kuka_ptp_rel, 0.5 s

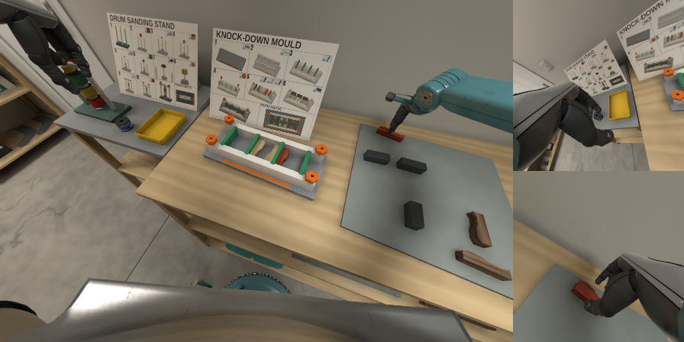R joints 101 43 -112 56 71 -49 59, 686 -452 868, 0 0 -100, 84 -54 0, 23, tips 15 21 124, 15 74 126, 6 43 74. L joints 120 75 -76 119 79 -96 55, 466 363 1125, 1 0 -100, -97 -25 -1, 26, tips 15 -18 124, 15 -76 125, 6 -43 74. Torso joints 247. Base. Camera 164 5 1290, 57 4 -82, 7 -100 0

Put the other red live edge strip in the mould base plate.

R: PTP_REL {A1 -1.82, A2 -0.62, A3 0.19, A4 -1.23, A5 -0.54, A6 1.40, A7 0.49}
R: GRIP(21.9)
R: SET_thumb({thumb_x -0.1, thumb_y 1.6, thumb_z 0.0})
R: SET_index({index_x 0.0, index_y -2.0, index_z -0.5})
L: GRIP(26.0)
